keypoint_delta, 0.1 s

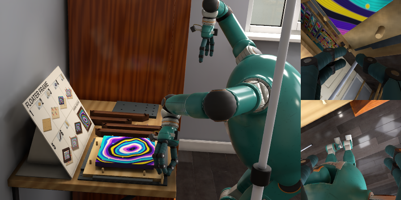R 276 453 1750, 0 100 0, 41 0 91, 113, tips 0 -65 145, 12 64 147, -12 65 146. L 86 691 1129, -7 77 -64, 66 52 54, 15, tips 0 16 145, 12 -15 146, -12 -16 146. Base. Camera 736, 2 36 93, 100 -5 0

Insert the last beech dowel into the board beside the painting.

R500500500502500504498500495t500500500i500499500m500500500 L500503497496498498502502503t500500500i500500500m500500500 B500500500
